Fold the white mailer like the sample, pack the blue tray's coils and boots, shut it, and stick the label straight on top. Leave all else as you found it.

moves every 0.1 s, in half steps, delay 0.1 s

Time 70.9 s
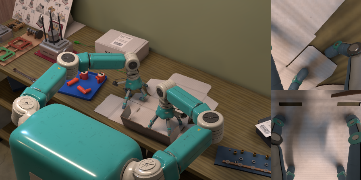C540 R526822568500600500402500478126t500427623i573500624m500573623r427500623e561761505 L494826619507600496418508557043t500528611i596500608m500472611r404500609e422761599

L514506490
L514506490
L514506490
L513506493
Lt500495500
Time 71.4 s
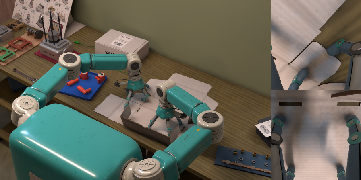C540 R526822568500600500402500478126t500427623i573500624m500573623r427500623e561761505 L495825618506600497418507556047t500533611i596500608m500472611r404500609e424761598

Ri493500502
Lt500493500
hold
L511506493497502495500t500492500
L509502494494502491500t500491500
Rr505500502 L509500496488502484500t500491499
L507496496484502479500t500490499
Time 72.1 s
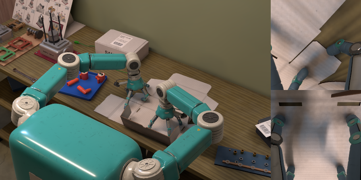C540 R526822568500600501402500478126t500427623i573500623m500573623r427500623e561761505 L495825618511599493418513556047t500532612i596500608m500472611r404500609e421762599

L507490496483502475500t500490498
L507486496485502475500
L509480496486502477500t500490496
L511474493487502481500t500489495
L513470493490502484500
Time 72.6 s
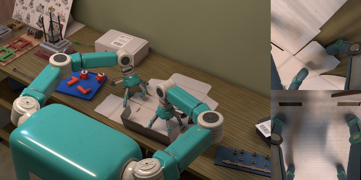C540 R526822568500600500402500478126t500427623i573500623m500573623r427500623e561761505 L495821618529594482423534554046t500531613i596500608m500472611r404500609e412764602

L516468488493502487500t500489495
L517470487497502495500t500489495
Rt500506502m500493503 L514476490500502502500e512480497
L501494498505502511500
L485516508511500520500t500497500
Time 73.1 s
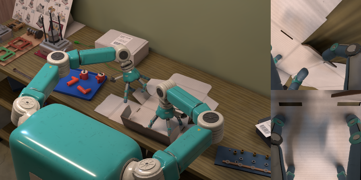C540 R526822568500600501402500478126t500427623i573500623m500573623r427500623e561761505 L496815617530594481423535554036t500521608i596500608m500472611r404500609e412761602

L480532511515500525500t500502502
L486542510514500523500t500507503
R499528496 L497540505511500518500t500508503
Rt500507503 L504530499507500511500
L513516493
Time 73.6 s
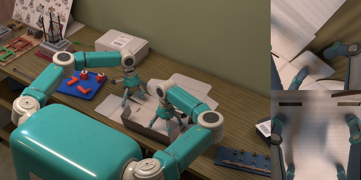C540 R526822568500600500402500478126t500427623i573500623m500573623r427500623e561761505 L493824619513599491419516556042t500527611i596500608m500472611r404500609e417761601

L520506489500500498500
Rr504500502 L527494485497500495500
L529480484494500491500
Rt500506502 L529466484494500491500
L531454482497500495500
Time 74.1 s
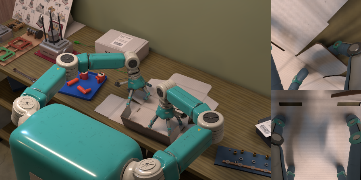C540 R526822568500600501402500478126t500427624i573500623m500573623r427500623e561761505 L499821615518598489420521556044t500529611i596500608m500472611r404500609e421762599

L537452476497500497500e524474488
L547460472e536474481
L550478469
L554494468
Rt500505502m500493502 L554510468
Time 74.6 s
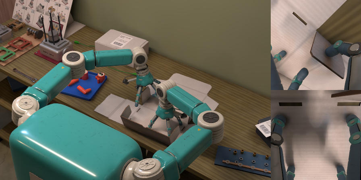C540 R526822568500600501402500478126t500427623i573500623m500573623r427500624e561761505 L511813607519597488420523556044t500529612i596500608m500472611r404500609e432758594

L548524471
L539532476
L529538483502500500500t500498499
Rr504500501 L518534491
L512524497502500500500
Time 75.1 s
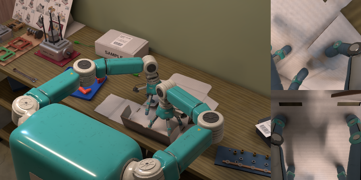C540 R526822568500600501402500478126t500427623i573500623m500573623r427500623e561761505 L521821601519597489420522556043t500528611i596500608m500472611r404500609e442763587

L504504499502500501500
Rt500504501i492500502 L495482505500500502500
Rm500493503 L483458513t500501501
L470436522499500502500
L457428525501502504500
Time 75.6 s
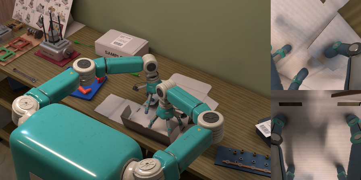C540 R526822568500600501402500478126t500427623i573500623m500573623r427500623e561761505 L518814603518598489420521556043t500528611i596500608m500472611r404500609e439759589

L445432526504506507500e458450529
L432444523507514511500
Ri493500504 L427462512510522514500
L423478505512530514500
L420484502512534514500
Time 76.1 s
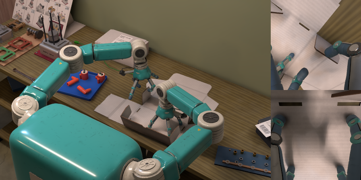C540 R526822568500600500402500478126t500427623i573500623m500573623r427500623e561761505 L499801608507600495428509569043t500528611i596500608m500472611r404500609e424748597

Rr504500502 L421490497511534512500
L423496490508534508500e435484520
Rt500505502 L434502490503530505500e438486516
Ri493500502 L451504492500524502500
L474502494500514500500
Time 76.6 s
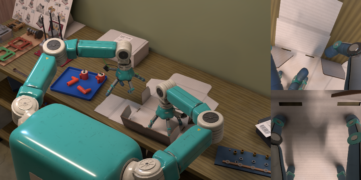C540 R526822568500600500402500478126t500427623i573500624m500573623r427500623e561761505 L480801605500600500451500587043t500528611i596500608m500472611r404500609e408745602

L491500498
Rt500505502
hold
Rt500506502
L500500502
L499500502
Ri492500502 L493502504498496500500
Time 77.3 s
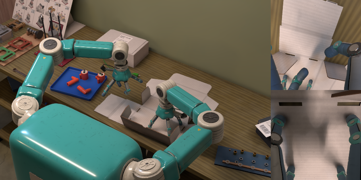C540 R526822568500600501402500478126t500427623i573500623m500573623r427500623e561761505 L479801605500600500452500588043t500528611i596500608m500472611r404500609e406745602

Rm500493502 L483504506498492499500
L466510513498484499500
L451514518497478497500
Rt500507503 L437520520495472495500
Ri492500503r504500501 L431526521495466495500
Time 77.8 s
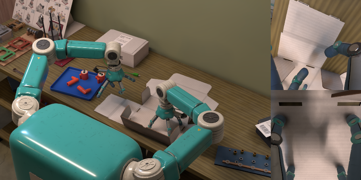C540 R526822568500600501402500478126t500427623i573500622m500573623r427500623e561761505 L470803608503600498441503581043t500528611i596500608m500472611r404500609e398746604

Rm500493503 L440534523495468497500
L456540521495474497500
L475542515498482499500e475512500
Ri492500503 L488540509498490499500
Rt500506502 L500532506500494500500
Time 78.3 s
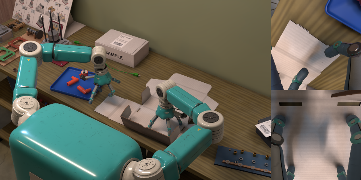C540 R526822568500600501402500478126t500428624i572500623m500573623r428500623e561761505 L457814612507600495424508564043t500528611i596500608m500472611r404500609e383750604

L503524505500498500500
Ri493500504 L507512502
hold
Ri493500503
Rt500505502r503500502
hold
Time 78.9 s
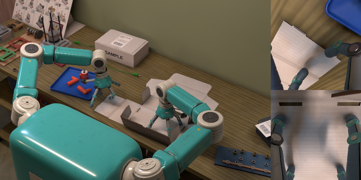C540 R526822568500600500402500478126t500427623i573500624m500573623r427500623e561761505 L458818613507600496423508563043t500528611i596500608m500472611r404500609e384752604

L500508498
L499518496
Ri493500502 L499528494
Rt500504501 L499532494500498500500
L501528496
L503520497
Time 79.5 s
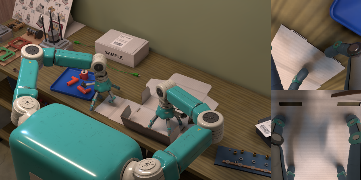C540 R526822568500600501402500478126t500427623i573500623m500573623r427500623e561761505 L457823611507600496423508563043t500528611i596500608m500472611r404500609e383754605

L507510496
Rr504500501 L511504495
L515502492
L515502492t500501501
L515502492
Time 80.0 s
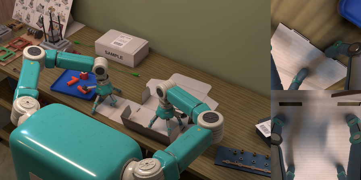C540 R526822568500600500402500478126t500427623i573500623m500573623r427500623e561761505 L459826610507600496422508563044t500530611i596500608m500472611r404500609e386756605

L513504493
L511504495t500496500
Lt500494500
Lt500493500
Rt500505502 Lt500492500
Lt500491499
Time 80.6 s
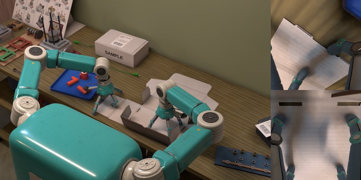C540 R526822568500600500402500478126t500427623i573500623m500573623r427500623e561761505 L460826609506600497422507562048t500533612i596500608m500472611r404500609e387756605

Rr504500502 L508504498495502495500t500490499
L508500498491502490500
L510496498489502482500t500490498
Rt500506502 L509492496486502477500t500490498
L509488496486502477500t500489497e470504497
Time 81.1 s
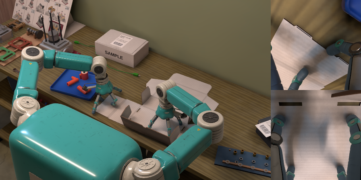C540 R526822568500600501402500478126t500427623i573500623m500573623r427500623e561761505 L460825609516598490423519561047t500532613i596500608m500472611r404500609e381757605

L509484496487502481500t500488496
L511478495490502484500
L513472495493502487500t500487494
Rt500506503 L518470491497502495500
L523466486503502503500t500486493
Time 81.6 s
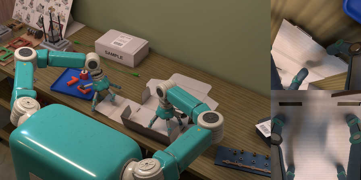C540 R526822568500600501402500478126t500427623i573500623m500573623r427500623e562762505 L460819609526595484426530560046t500532613i596500608m500472611r404500609e377756604

L529464483507502511500
Rm500493503 L534470479510504516500t500487494
Rt500506502 L537478476514504523500
Ri493500503 L541484473515502527500
L539492474516502529500t500493501
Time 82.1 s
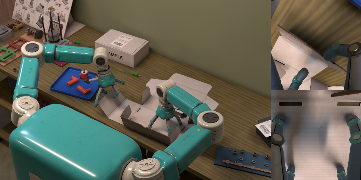C540 R526822568500600501402500478126t500427624i573500623m500573623r427500623e561761505 L466811606508600496422508562037t500522605i596500608m500472611r404500609e390749604

Rt500505502 L532498478516502529500t500497504
Rr504500501 L514496488512502522500t500501506
Rt500505501 L492492502t500504508e509482496
L471492517497500497500t500506507e461490501
L461490524490500484500t500506504e431502505
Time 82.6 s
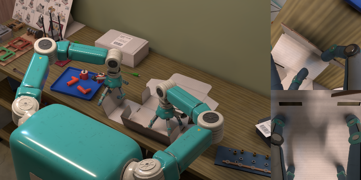C540 R526822568500600500402500478126t500427623i573500623m500573623r427500623e561761505 L466808606494600504423493563037t500522611i596500608m500472611r404500609e397745603

Rm500493502 L461500524484498477500t500506501
Rt500505502 L468512520481496474500
L479530514481494474500t500503499
L487540507483490475500
Ri493500502 L498540499485488481500
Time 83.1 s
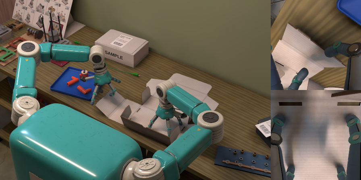C540 R526822568500600500402500478126t500427623i573500623m500573623r427500623e561761505 L459812609515598490422518559043t500528611i596500608m500472611r404500609e381749604

L505534495486488485500
Rr504500502 L509520494491494490500
L509506494497498495500
L507500496
L504500499
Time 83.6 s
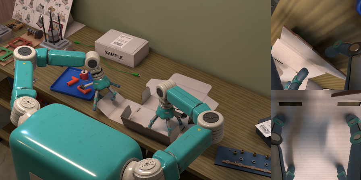C540 R526822568500600501402500478126t500427623i573500623m500573623r427500623e561761505 L461818607527595484421531552044t500529611i596500608m500472611r404500609e376755604

Rm500493503
Ri493500503
Lt500498500m500504500
Lt500497500m500505500
Lt500494500m500505500
L502498500t500495500m500505500
Rt500506503 L502496500t500496500m500505500
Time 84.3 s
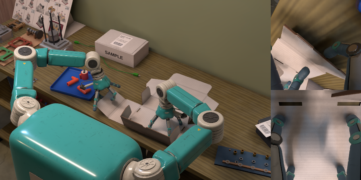C540 R526822568500600500402500478126t500427623i573500623m500573623r427500623e561761505 L461818607526595484420531552035t500525611i596500608m500476611r404500609e376755604

L502494500500500502500t500497500m500505500
L502496501t500497500m500505500
Rt500506502 L504496501500500502500t500496500m500505500
Lt500496500m500505500
Rt500505502 L502496500t500496500m500505500
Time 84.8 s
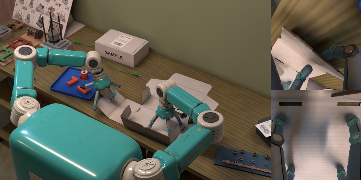C540 R526822568500600500402500478126t500427624i573500623m500573623r427500623e561761505 L461817607525595484420530552023t500520612i596500608m500483611r404500609e377755604

Rt500505502 L502496500500500502500t500496500m500505500
L504496499t500495500m500505500
Rt500505501 L504496501t500500499m500505500
Rr503500502 L502496501m500506499
Rt500504501 L502494500500500502500m500506500
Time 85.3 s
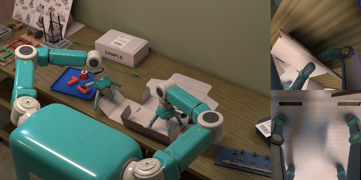C540 R526822568500600500402500478126t500427623i573500623m500573623r427500623e561761505 L461816607524596485420529552012t500516611i596500608m500490612r404500609e378754604

L503492497501500504500m500505500
Rm500493502 L507486496503500503500t500498500m500501499
L515472492506500507500t500495498i498500502m500504495r502500502
Rr504500501e500514500 L524460488507500513500t500492495i496500503m500509491r505500504e537468501
L529454484508500516500t500491494i495500504m500511490
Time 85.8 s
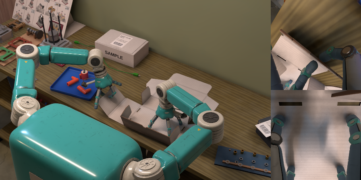C540 R526822568500600501402500478126t500427623i573500623m500573623r427500624e561761505 L463811605520597488419524553004t500514610i595500609m500497609r405500609e383750604

L534452479511500518500i495500504m500508493r505500504
Ri493500502r504500501 L538454478513500519500t500493496i495500504m500509494r505500504
L541458475514500521500t500493496i495500504r505500504
L545462472514500521500i494500504m500510492r506500504
L547468472512500522500t500493496i494500504m500511491r506500504
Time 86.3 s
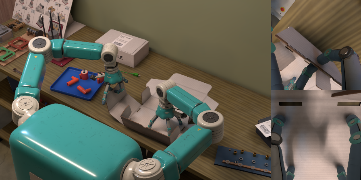C540 R526822568500600500402500478126t500427623i573500623m500573623r427500623e561761505 L473800600502600499416503554000t500511609i588500615m500499608r412500615e402741602

Rt500505502m500493503 L548474469512500522500i494500503r506500504
L552480468514500521500t500492495i494500503r506500503
Ri493500503 L555486466513500519500i494500503r505500503e587480462
Rr504500502 L555494466511500518500
L554500468510498516500r506500503
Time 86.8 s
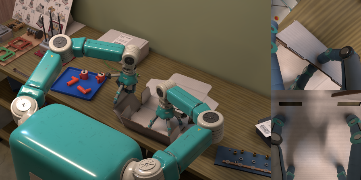C540 R526822568500600500402500478126t500427623i573500623m500573623r427500623e561761505 L486793592482598511418479554000t500513610i582500618m500500608r416500618e426736593

L548506471510498514500m500509491r505500503
Rt500506503 L525506485503498505500r505500503
L499506502497498495500i496500502r506500503
Rm500494503 L470504520492496484500r505500503
Rt500506502 L454506532488496478500r505500503
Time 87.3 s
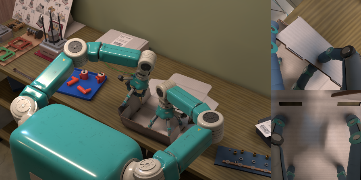C540 R526822568500600501402500478126t500427624i573500623m500573623r427500623e561761505 L491792588475596515421471554001t500515610i581500618m500500608r417500618e431736591

L447508536485498475500r506500503
Rt500505501 L447512536485498473500r505500503e396512547
L449516535483496471500r505500503e396514538
Rm500494502 L452518533483498473500r505500502
Rt500505502 L465516525489498480500r503500502
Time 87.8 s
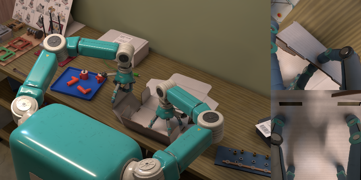C540 R526822568500600500402500478126t500427623i573500623m500573624r427500623e561761505 L478795596497600501416497555000t500513611i581500618m500500608r420500620e405740601

L477512516493498487500
L490504509496500493500i497500502r503500501
Rm500494502 Lr501500500
L500500502
Li496500502r501500500
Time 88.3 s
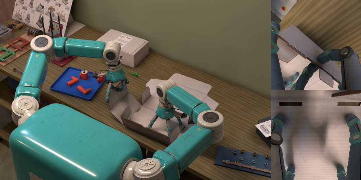C540 R526822568500600500402500478126t500427623i573500623m500573623r427500623e561761505 L474798599506600496417507555000t500512611i580500619m500500608r423500621e398742603

Rr504500501 Lt500493495i497500502m500507494
Rt500504501 L500500502t500498498i499500501m500503498r501500500
L500500502500500500500t500501500i501500500m500499500r499500500
Rt500504502m500494502 L499500502t500502500m500498500r500500501
L499500502498500499500t500503500m500496500r499500500
L499498504t500504499i498500500m500495500
L497496505500500498500t500512500i506500496m500482502r491500495
